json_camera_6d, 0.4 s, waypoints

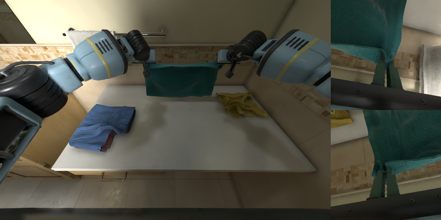R 291 -251 592, -1 -13 99, -100 0 -1, 6. L -100 -253 593, -1 -14 99, -100 0 -1, 6. Base. Head 0 46. Camera 1330, 0 -70 -72
{"right": {"position": [0.291, -0.251, 0.592], "rotation": [-0.002, 0.991, 0.134, -1.000, -0.001, -0.006], "gripper": 0.006}, "left": {"position": [-0.100, -0.253, 0.593], "rotation": [0.000, 0.991, 0.136, -1.000, 0.001, -0.008], "gripper": 0.006}, "base": [0.000, 0.000, 0.000], "head": [0.001, 0.798]}

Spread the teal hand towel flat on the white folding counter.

{"right": {"position": [0.291, -0.215, 0.599], "rotation": [0.001, 0.992, 0.130, -1.000, 0.002, -0.012], "gripper": 0.007}, "left": {"position": [-0.100, -0.218, 0.600], "rotation": [0.000, 0.991, 0.137, -1.000, 0.001, -0.010], "gripper": 0.007}, "base": [0.000, 0.000, 0.000], "head": [-0.007, 0.798]}
